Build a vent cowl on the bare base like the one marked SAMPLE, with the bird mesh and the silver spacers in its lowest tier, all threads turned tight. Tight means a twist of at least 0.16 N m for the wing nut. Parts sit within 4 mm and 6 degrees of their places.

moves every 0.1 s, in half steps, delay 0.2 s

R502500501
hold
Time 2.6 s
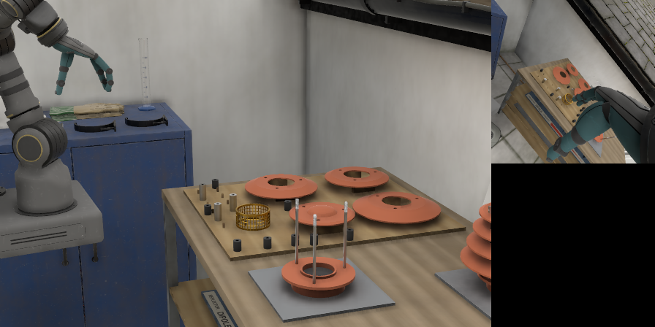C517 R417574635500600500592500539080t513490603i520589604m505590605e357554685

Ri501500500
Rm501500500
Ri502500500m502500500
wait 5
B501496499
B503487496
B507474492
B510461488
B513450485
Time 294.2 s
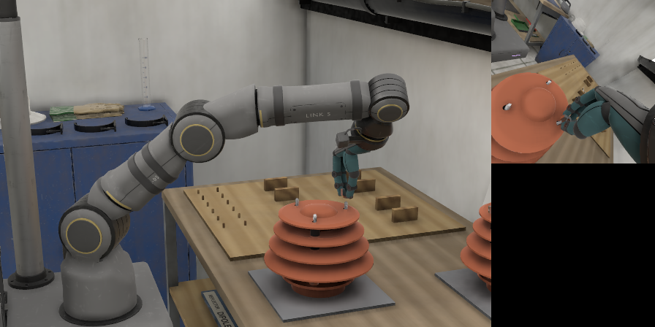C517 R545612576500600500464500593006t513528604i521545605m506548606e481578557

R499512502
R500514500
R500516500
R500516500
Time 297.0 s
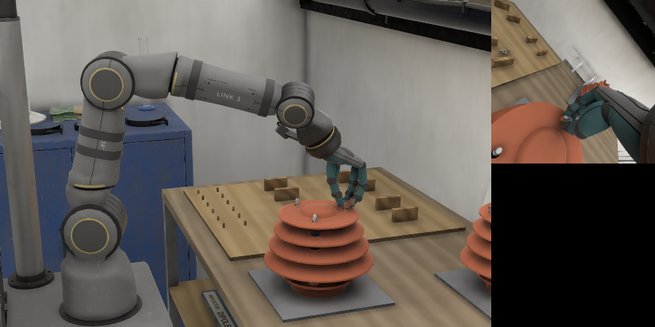C517 R545616577500600500593500536006t511528604i520545605m506549606e444558565

R500498500t501505499i500498500m499497499
Rt500499500i500501500m500501500
R500496500i500501500m500501500
R501494498t500498500i500502500m501502500
Rt500498500i500503500m500502500
R501494496t500495500i500507500m500505500
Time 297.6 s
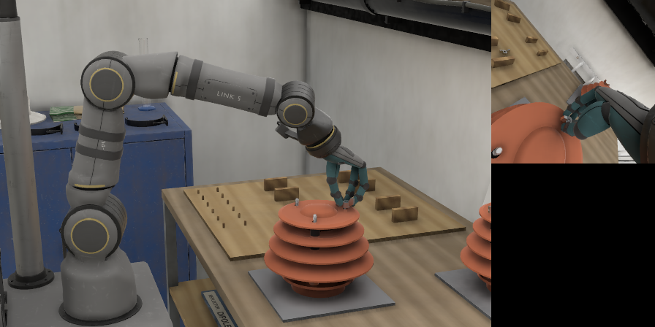C517 R545616577500600500593500536009t512526604i520546605m506550606e444558565

R499496496501500498500t501490500i500513500m500511499
R501498498506500489500i500514500m500511499
R501498503509500480500t501494500m500507500
R503498516512500470500
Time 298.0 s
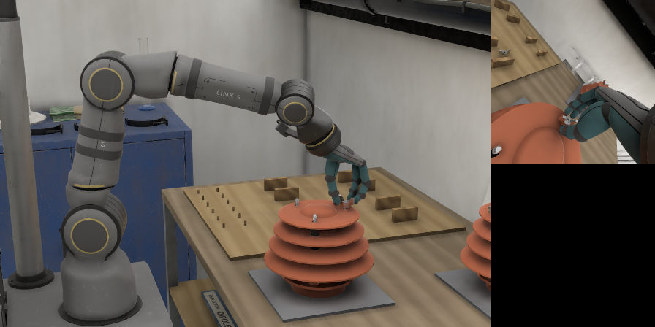C517 R545615577500600500593500536024t512520605i521555605m506558605e444558565

R505496531512498468500
R517496537510492476500
R531498535507486485500
R543500518502480494500
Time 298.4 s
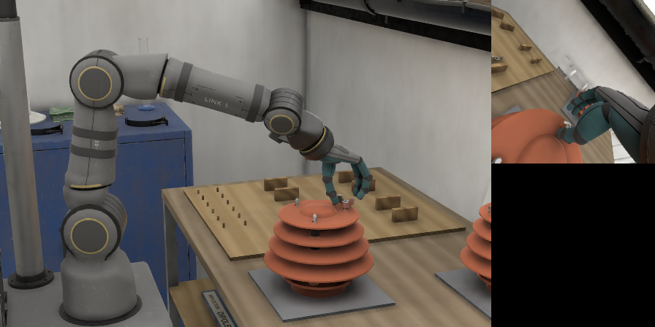C517 R546615579515599506592484536034t513516604i520563605m506563606e440557565

R546500500501476498500
R538500479501476498500t501502500
R526500464501476498500t500503500
R503500457500476500500
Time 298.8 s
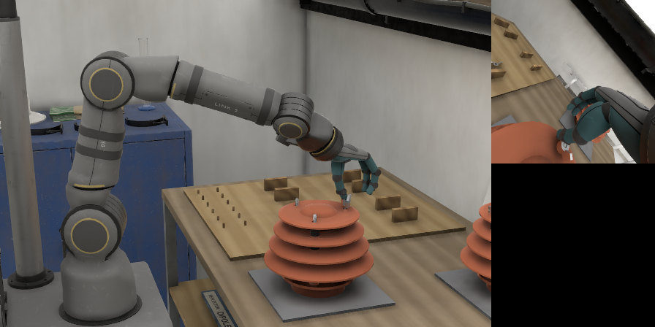C517 R551615582518598509587480545036t513514605i520563605m506563606e444558565

R484500457500474500500
R466500470500474500500t497500500
R454500485502474501500t496498500
R453500510502474501500t497497500
